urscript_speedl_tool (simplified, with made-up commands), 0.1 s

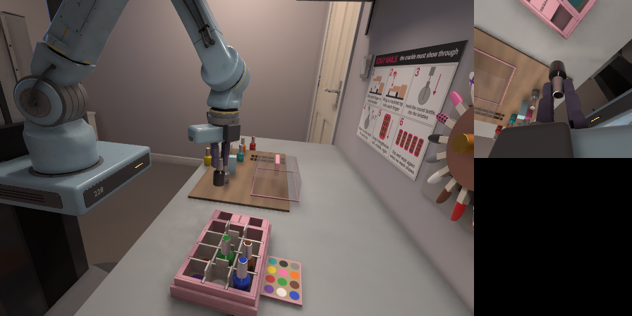R -23 200 500, 0 100 0, -82 0 -57, 14. Base. Camera 342, 2 36 93, 100 -6 0

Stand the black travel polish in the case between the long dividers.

speedl(in_tool([0.220, 0.056, -0.007, 0.00, 0.00, 0.00]), a=5)
rq_move(254)
set_base([0.000, 0.000, 0.00])
